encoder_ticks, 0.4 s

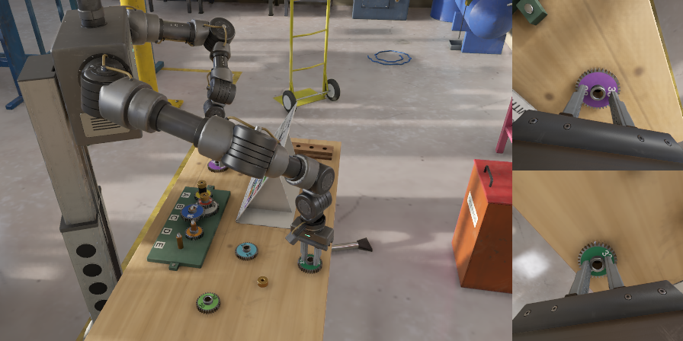R joints 78 40 -120 70 -52 4 78, 545 -421 26, 0 0 -100, -71 70 0, 27. L joints 79 16 -126 111 -56 -23 -157, 369 149 29, 0 0 -100, -36 93 0, 44. Torso joints 924. Base. Camera 204 -1325 988, 17 81 -56, 97 -22 -2
2939,2505,686,2842,1458,2088,2933,27,2944,2230,615,3316,1406,1781,257,44,924,0,0,2048

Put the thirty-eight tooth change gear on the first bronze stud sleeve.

2939,2505,686,2841,1458,2088,2933,0,2937,2231,613,3308,1411,1777,249,4,924,0,0,2048
